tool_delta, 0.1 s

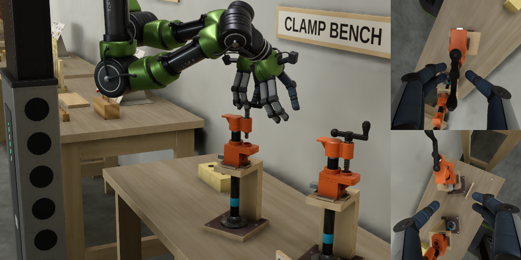R 220 321 1387, 41 91 -11, -56 15 -82, 61, tips 0 -40 146, 12 38 147, -12 38 147. L 146 351 1598, -3 100 -8, 62 8 78, 34, tips 0 26 145, 12 -26 147, -12 -24 147. Base. Camera 736, 0 26 97, 100 0 0

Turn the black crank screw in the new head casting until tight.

R500500500500500500501t500500500i500500500m500500500 L500500500500500500544t500526500i500477501m500474501 B500500500
